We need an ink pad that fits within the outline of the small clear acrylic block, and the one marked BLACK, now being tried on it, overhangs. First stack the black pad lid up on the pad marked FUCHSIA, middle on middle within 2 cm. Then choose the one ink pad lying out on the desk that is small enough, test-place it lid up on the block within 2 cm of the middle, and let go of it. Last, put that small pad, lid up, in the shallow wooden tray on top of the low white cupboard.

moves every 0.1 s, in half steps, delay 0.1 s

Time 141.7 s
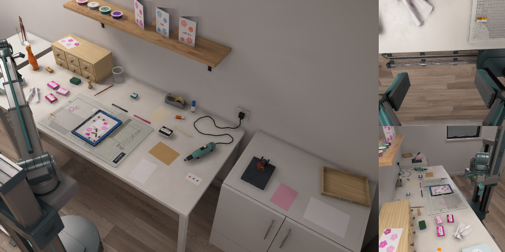C546 R255813639500600500585500448096e266764618

hold
R517504497
R541508493
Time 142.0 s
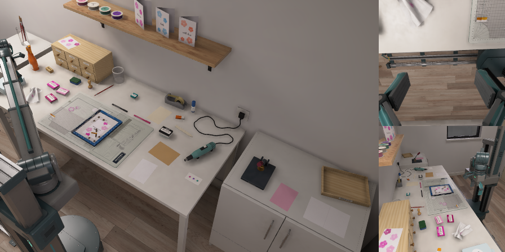C546 R255813639500600500585500448096e266764618

R578514487
R612520481
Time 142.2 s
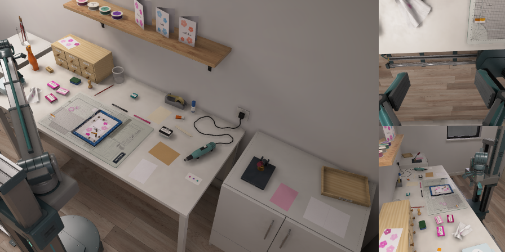C546 R257813639500600500585500448096e268764618

R634526478
R646528475
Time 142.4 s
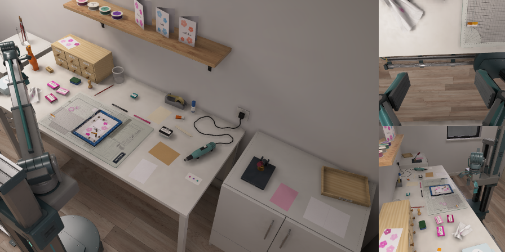C546 R264815637500600500585500448096e274766616

R648528475
R648528475
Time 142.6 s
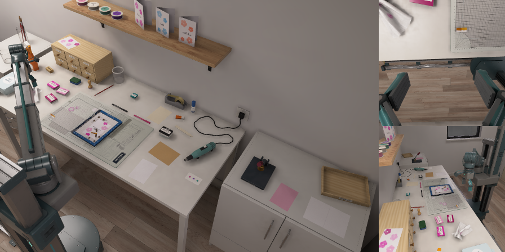C546 R279817635500600500585500448096e285768614

R651528475
R651528475
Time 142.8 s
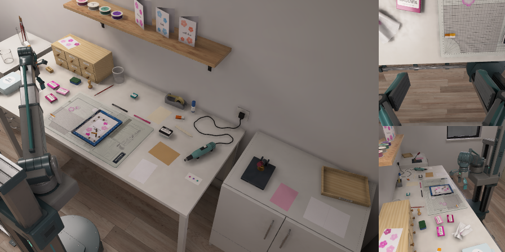C546 R288819634499600500585500448096e295770611

R651528475
R650528474
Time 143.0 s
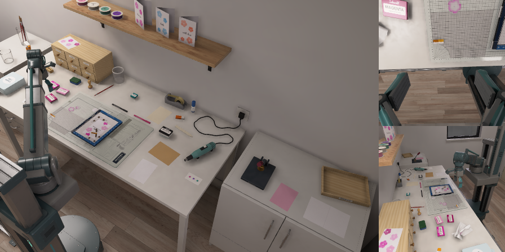C546 R302822631499600500585501448096e305772609

R648528475
R650528474
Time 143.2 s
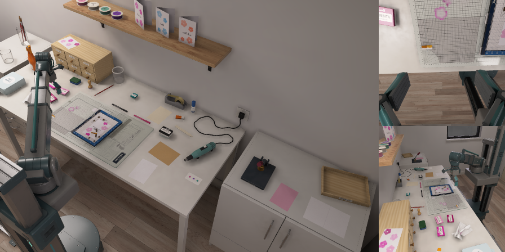C546 R314824629499600500585501448096e315775607

R650528477
R651528475
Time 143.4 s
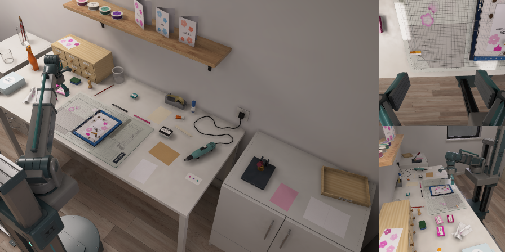C546 R326826627499600500585501448096e325777604

R650528477
R650528474
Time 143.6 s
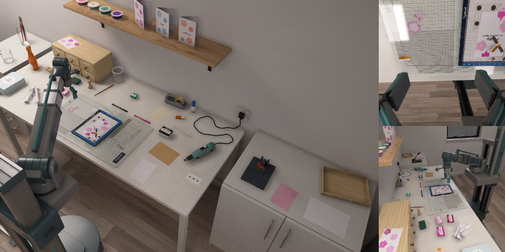C546 R338828626499600500585501448096e335779602

R648528475
R650528474
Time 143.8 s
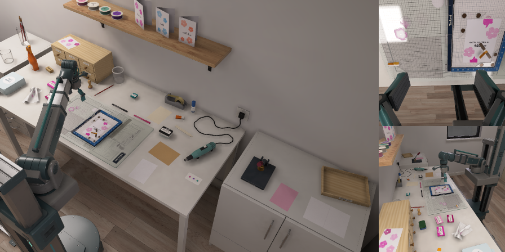C546 R347830624499600500585501448096e345781600

R651528475
R651528475
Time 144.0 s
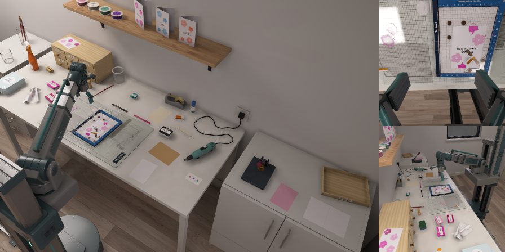C546 R362833622499600500585501448096e355783599

R651528475
R650528477
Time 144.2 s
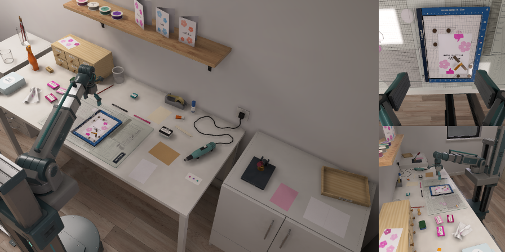C546 R373835620499600500585501448096e365784597

R650528477
R650528477
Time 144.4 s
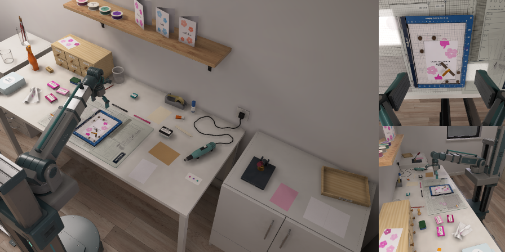C546 R385837618499600500585501448096e375786595

R651528475
R650528474
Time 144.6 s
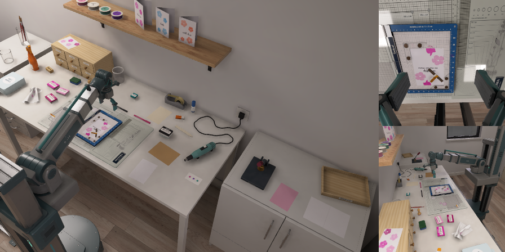C546 R397840616499600500585501448096e385788594

R650528474
R651528475
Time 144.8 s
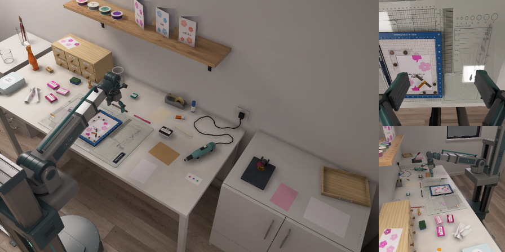C546 R406841614499600500585501448096e395790593

R650528477
R651528475
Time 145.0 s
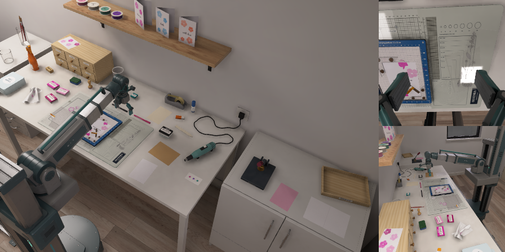C546 R421844612499600500585501448096e405792592

R650528477
R650530474
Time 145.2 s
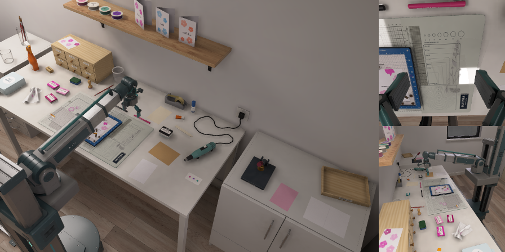C546 R430846611499600500585501448096e415793591

R650530474
R650532474
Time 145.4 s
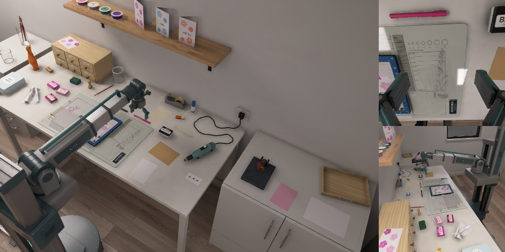C546 R442848609499600500585501448096e426795590

R648536475
R647538477
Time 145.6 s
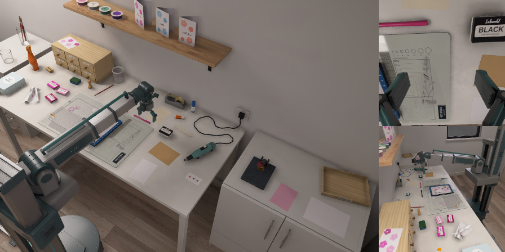C546 R456851606499600500585501448096e437797589

R633538479
R612534481
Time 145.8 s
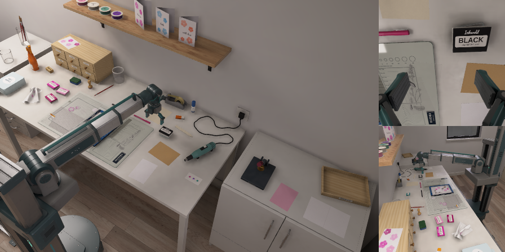C546 R468854604499600500585501448096e447799588

R578526487
R545514491
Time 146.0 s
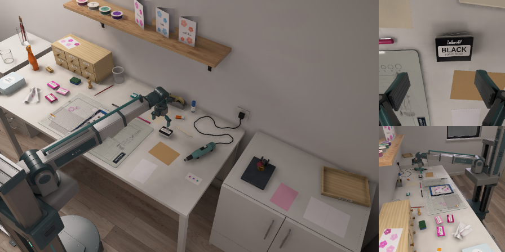C546 R477857603499600500585501448096e456802587

hold
hold
